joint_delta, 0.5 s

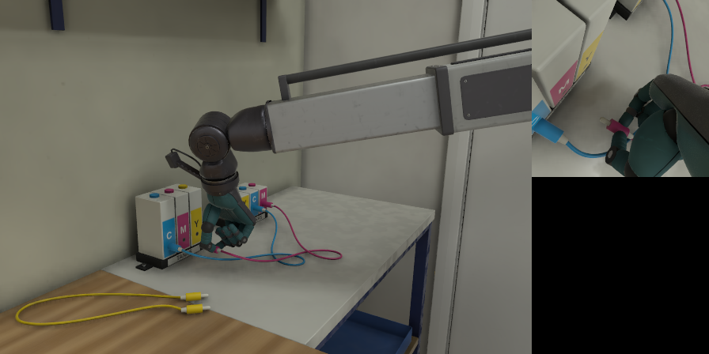R joints -43 79 225 -15 -83 118, 590 457 29, -6 37 -93, 31 -87 -37, 0, tips 17 37 104, 19 57 103, 7 33 70, -8 28 64, -17 31 56. Torso joints 689. Base. Camera -106 859 378, 78 -58 -24, -60 -80 0

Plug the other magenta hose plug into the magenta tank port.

R514508543508478511501t503520484i504482486m500500501r500500499l500500501 B500500500
